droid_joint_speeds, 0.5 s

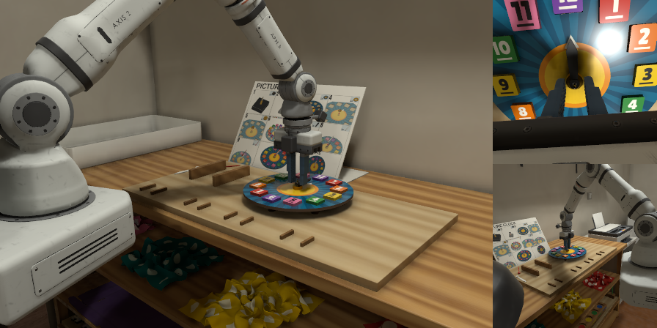R joints 31 45 97 0 38 -13, 549 -297 871, 1 -1 -100, -31 -95 0, 24. Torso joints 533. Base. Camera -443 -612 1201, 88 40 -27, 41 -91 -3

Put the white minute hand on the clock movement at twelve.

[-0.23, -0.18, 0.01, 0.00, 0.19, -0.73, 0.78, 0.000, 0.000, 0.000, 0.000]
